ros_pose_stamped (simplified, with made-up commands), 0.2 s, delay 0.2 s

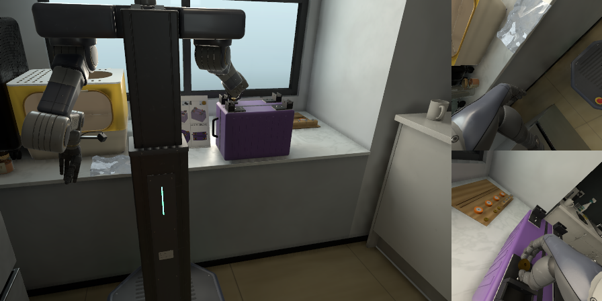R 598 -456 962, 3 -1 -100, -8 -100 1, 19, tips 13 29 124, 23 63 125, 7 64 125, -10 42 56, -22 42 51. L 127 306 812, -44 26 -86, -90 -4 44, 96, tips 15 12 123, 21 -106 124, 4 -106 125, -13 -107 122, -28 -104 102. Base. Camera -968 47 1392, 87 -26 -41, -27 -96 3
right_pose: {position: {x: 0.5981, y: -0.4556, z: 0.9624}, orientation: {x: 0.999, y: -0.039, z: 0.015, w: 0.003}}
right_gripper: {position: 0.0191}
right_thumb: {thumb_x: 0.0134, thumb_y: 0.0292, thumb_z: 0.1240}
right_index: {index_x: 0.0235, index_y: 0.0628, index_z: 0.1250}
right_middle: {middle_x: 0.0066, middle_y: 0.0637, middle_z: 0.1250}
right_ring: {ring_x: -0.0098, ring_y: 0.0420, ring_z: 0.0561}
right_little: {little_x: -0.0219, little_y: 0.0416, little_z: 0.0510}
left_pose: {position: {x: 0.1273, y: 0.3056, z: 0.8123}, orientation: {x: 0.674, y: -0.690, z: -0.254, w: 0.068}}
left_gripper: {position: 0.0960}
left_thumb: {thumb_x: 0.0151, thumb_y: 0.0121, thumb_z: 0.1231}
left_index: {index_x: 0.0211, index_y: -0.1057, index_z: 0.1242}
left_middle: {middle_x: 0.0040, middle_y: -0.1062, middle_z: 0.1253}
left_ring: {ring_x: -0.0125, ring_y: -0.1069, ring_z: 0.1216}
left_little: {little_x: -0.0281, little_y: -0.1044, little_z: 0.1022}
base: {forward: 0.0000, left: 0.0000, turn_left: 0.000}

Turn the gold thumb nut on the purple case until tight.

right_pose: {position: {x: 0.6007, y: -0.4551, z: 0.9615}, orientation: {x: 0.962, y: -0.272, z: 0.014, w: 0.007}}
right_gripper: {position: 0.0036}
right_thumb: {thumb_x: 0.0183, thumb_y: 0.0453, thumb_z: 0.1190}
right_index: {index_x: 0.0223, index_y: 0.0569, index_z: 0.1231}
right_middle: {middle_x: 0.0057, middle_y: 0.0569, middle_z: 0.1221}
right_ring: {ring_x: -0.0106, ring_y: 0.0432, ring_z: 0.0556}
right_little: {little_x: -0.0216, little_y: 0.0417, little_z: 0.0509}
left_pose: {position: {x: 0.1279, y: 0.3057, z: 0.8121}, orientation: {x: 0.674, y: -0.690, z: -0.255, w: 0.069}}
base: {forward: 0.0001, left: 0.0002, turn_left: 0.000}
